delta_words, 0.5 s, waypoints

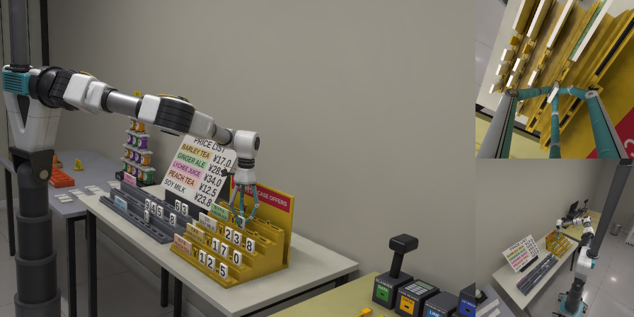R 53 630 1624, 0 100 -2, 79 1 61, 4, tips 0 -13 199, 6 4 199, -4 4 199. Base. Camera 774, 1 24 97, 100 -6 0

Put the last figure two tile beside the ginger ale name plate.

R up 15 away 1 open 18t500491500i510505500m489505500 B500500500
